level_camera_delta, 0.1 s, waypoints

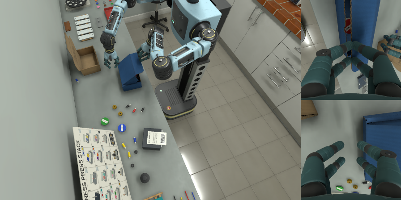R -292 900 745, -9 99 -6, 98 10 15, 23, tips 18 -20 131, 19 19 131, -19 20 131, -19 -20 131. L -80 855 766, -49 86 -12, -84 -51 -20, 0, tips 18 8 130, 19 -2 129, -19 -5 131, -19 8 131. Base. Camera 1883, -2 89 45, 100 2 0

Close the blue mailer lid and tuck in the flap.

R505540470505491500501t500499500i500501500m500500500r500499500 L500500498500500498500t500499500i500500500m500504498r500496499 B500499500
